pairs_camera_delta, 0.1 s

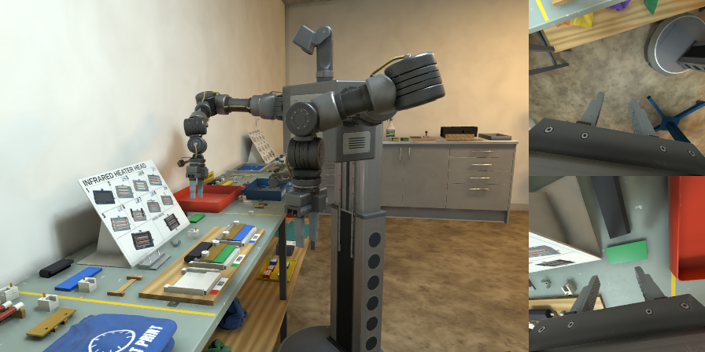R -282 81 1524, -2 100 1, 23 0 97, 62. L 102 151 883, 3 98 19, 67 -16 73, 44. Base. Camera 461, -2 -98 -18

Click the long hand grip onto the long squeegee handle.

R: position x=-60 y=-2 z=+19 rotation rx=-0.5 ry=-3.3 rz=-0.4 | L: position x=+0 y=+1 z=-1 | base forward=+0 left=+0 turn_left=+0.0
